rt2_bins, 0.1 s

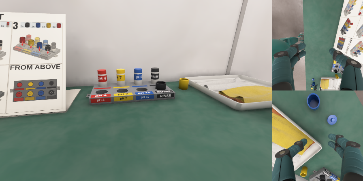R 407 -431 917, 0 -1 -100, -71 71 0, 57, tips 0 -38 145, 12 36 146, -12 37 147. L 369 249 1152, 0 1 -100, 100 -1 0, 64, tips 0 41 145, 12 -40 147, -12 -40 147. Base. Head -12 20. Camera 193 -19 1001, 92 -20 -34, -21 -98 0

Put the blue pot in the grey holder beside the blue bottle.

0 119 119 127 128 128 128 139 128 128 128 128 128 128 128 128 128 128 128 128 128 128 128 124 128 128 128 128 128 128 128 128 128 128 128 128 128 128
